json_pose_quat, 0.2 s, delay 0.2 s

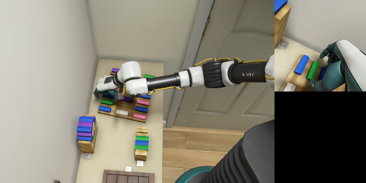R 456 -554 58, 3 4 -100, 86 -51 1, 41, tips 15 8 124, 15 85 126, 6 44 74, -10 40 66, -21 39 59. Camera 533 33 1040, -19 -50 -85, -95 32 2
{"arm": {"position": [0.456, -0.554, 0.058], "rotation": [0.010, -0.870, -0.493, -0.024], "gripper": 0.041, "thumb": [0.015, 0.008, 0.124], "index": [0.015, 0.085, 0.126], "middle": [0.006, 0.044, 0.074], "ring": [-0.010, 0.040, 0.066], "little": [-0.021, 0.039, 0.059]}}

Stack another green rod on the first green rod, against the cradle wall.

{"arm": {"position": [0.455, -0.554, 0.032], "gripper": 0.034, "thumb": [0.015, 0.013, 0.124], "index": [0.015, 0.080, 0.126], "middle": [0.006, 0.044, 0.073], "ring": [-0.010, 0.040, 0.065]}}
